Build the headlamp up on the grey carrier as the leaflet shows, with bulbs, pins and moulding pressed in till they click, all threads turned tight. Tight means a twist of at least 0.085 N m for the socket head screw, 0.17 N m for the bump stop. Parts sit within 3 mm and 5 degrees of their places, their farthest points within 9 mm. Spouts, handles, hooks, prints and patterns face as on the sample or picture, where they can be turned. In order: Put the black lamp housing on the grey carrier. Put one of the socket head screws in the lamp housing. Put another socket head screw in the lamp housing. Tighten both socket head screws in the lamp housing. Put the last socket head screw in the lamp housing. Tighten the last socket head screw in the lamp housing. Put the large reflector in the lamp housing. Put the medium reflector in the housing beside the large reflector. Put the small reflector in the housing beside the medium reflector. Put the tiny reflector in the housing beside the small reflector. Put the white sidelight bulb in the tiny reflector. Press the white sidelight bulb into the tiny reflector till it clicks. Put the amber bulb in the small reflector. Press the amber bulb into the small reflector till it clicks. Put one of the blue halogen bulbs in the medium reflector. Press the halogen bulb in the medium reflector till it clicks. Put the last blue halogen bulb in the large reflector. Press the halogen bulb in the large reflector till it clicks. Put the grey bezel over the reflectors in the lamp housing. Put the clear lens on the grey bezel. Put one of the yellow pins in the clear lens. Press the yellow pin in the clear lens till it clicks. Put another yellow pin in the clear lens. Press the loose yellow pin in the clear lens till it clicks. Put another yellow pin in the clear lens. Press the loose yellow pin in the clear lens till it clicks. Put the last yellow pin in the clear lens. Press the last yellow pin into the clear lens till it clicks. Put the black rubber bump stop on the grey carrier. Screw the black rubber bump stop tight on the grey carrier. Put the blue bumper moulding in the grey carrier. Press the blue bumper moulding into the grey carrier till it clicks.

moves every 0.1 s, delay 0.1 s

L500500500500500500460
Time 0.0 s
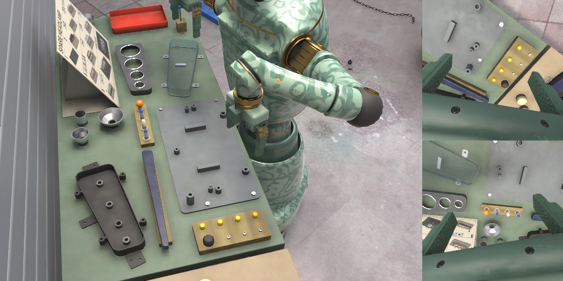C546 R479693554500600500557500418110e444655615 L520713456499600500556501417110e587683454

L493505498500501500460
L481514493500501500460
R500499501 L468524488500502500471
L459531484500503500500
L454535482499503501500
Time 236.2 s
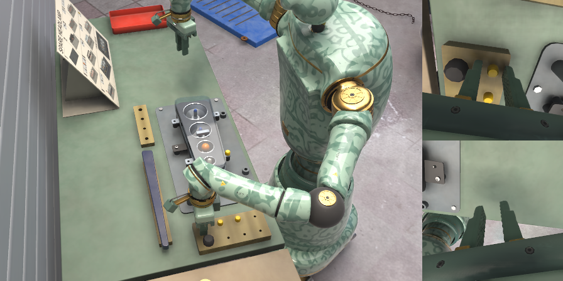C546 R474733580500600500440500580022e503694644 L493767425500600500483500598030e562714404

L500498500
hold
L501499500
hold
L501500500501500500470
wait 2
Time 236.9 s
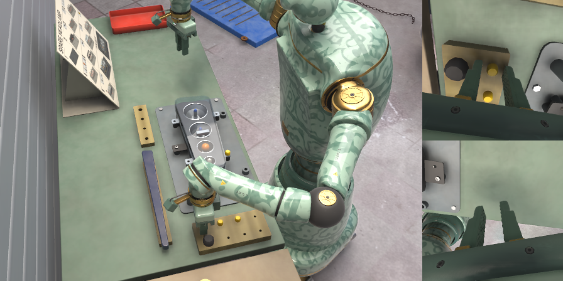C546 R474733580500600500440500580022e503694644 L493766425500600501483499598016e562714404

hold
L500498500
L500491500
L500482500
L500474501
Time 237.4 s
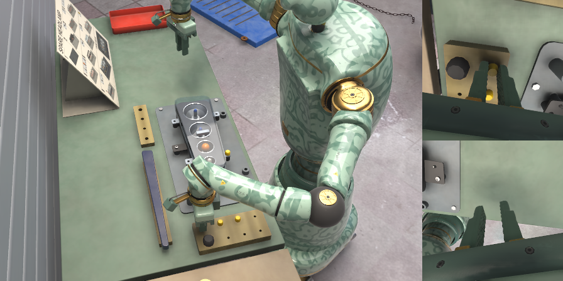C546 R474733580500600500440500580022e503694644 L492763424500600501483499598015e562713403

L499469502
L494464513499499499500
L488462526
L481473541500499500500
L477488551500498500500
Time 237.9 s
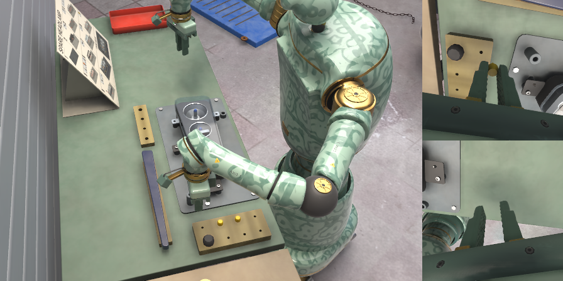C546 R474733580500600500440500580022e503694644 L488746434500600500482500598015e553705407

L475497556e462491526
L474500557
L474499557500499501500
L475500557501498501500
L475500556
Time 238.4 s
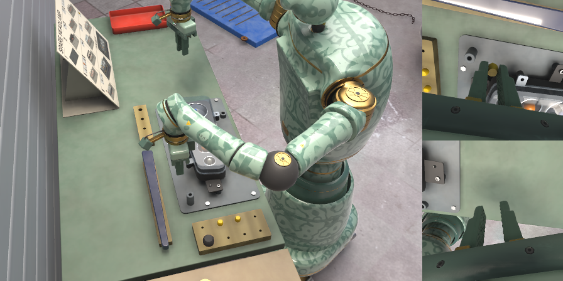C546 R474733580500600500440500580022e503694644 L474746463501600500479500598015e533701424

L475500557500499501500
L478499558500499501500
L482500559500498501500
L491500560
L501500561
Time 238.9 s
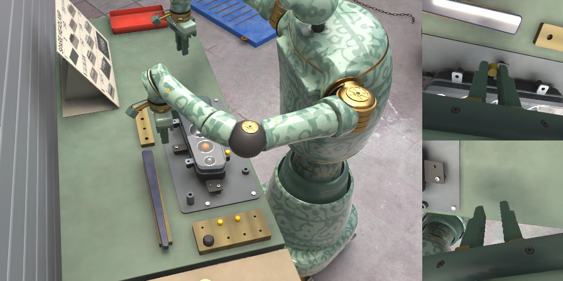C546 R474733580500600500440500580022e503694644 L463746493501600500476500597015e518700448

L510500560501499501500
L515502556
L514507543501499500500
L510511528
L505508513
